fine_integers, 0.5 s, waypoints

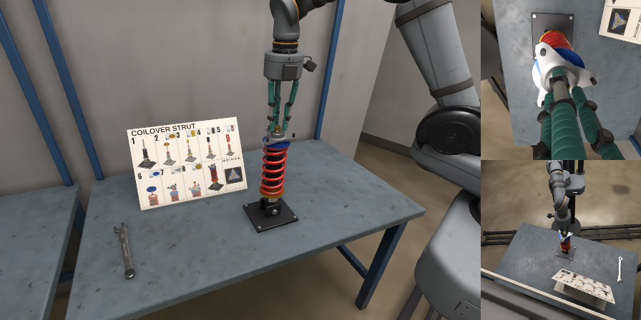R 591 -3 355, 1 0 -100, 91 41 1, 28. Base. Camera 156 535 646, 64 -57 -52, -67 -74 0
59137,-321,35521,16986,26332,78,2792,0,0,0

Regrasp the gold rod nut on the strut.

59106,-311,35475,17055,26288,85,1594,2,-86,-3
